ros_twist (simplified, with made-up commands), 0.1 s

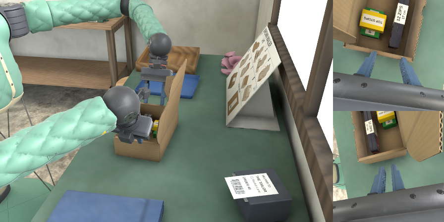R 776 -176 121, -6 55 -83, 100 -2 -9, 14. L 738 124 79, 0 -44 -90, -100 1 0, 52. Base. Camera 1054 -878 650, -22 83 -51, 97 25 -1

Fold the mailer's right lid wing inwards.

right_twist: {linear: {x: 0.192, y: -0.096, z: 0.028}, angular: {x: 0.72, y: 0.25, z: -0.11}}
right_gripper: {position: 0.000}
left_twist: {linear: {x: 0.000, y: 0.000, z: 0.000}, angular: {x: 0.00, y: 0.00, z: 0.00}}
left_gripper: {position: 0.053}
cmd_vel: {linear: {x: 0.000, y: 0.000}, angular: {z: 0.00}}
